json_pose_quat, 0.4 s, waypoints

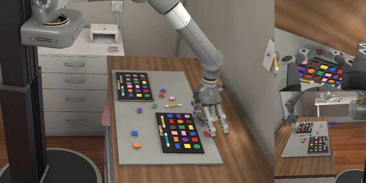R 742 -129 24, 3 -5 -100, 52 -85 6, 17, tips 0 -23 158, 30 118 163, 0 18 160, -30 116 164. Base. Camera 517 -1406 899, -4 86 -52, 99 10 8
{"arm": {"position": [0.742, -0.129, 0.024], "rotation": [0.030, 0.962, 0.270, 0.008], "gripper": 0.017, "thumb": [0.000, -0.023, 0.158], "index": [0.030, 0.118, 0.163], "middle": [0.000, 0.018, 0.160], "ring": [-0.030, 0.116, 0.164]}, "base": [0.000, 0.000, 0.000]}

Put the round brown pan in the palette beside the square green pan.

{"arm": {"position": [0.698, -0.095, 0.041], "rotation": [0.028, 0.938, 0.344, 0.010], "gripper": 0.002, "thumb": [0.000, -0.020, 0.157], "index": [0.030, 0.112, 0.167], "middle": [0.000, 0.014, 0.158], "ring": [-0.030, 0.111, 0.167]}, "base": [0.001, 0.000, 0.000]}
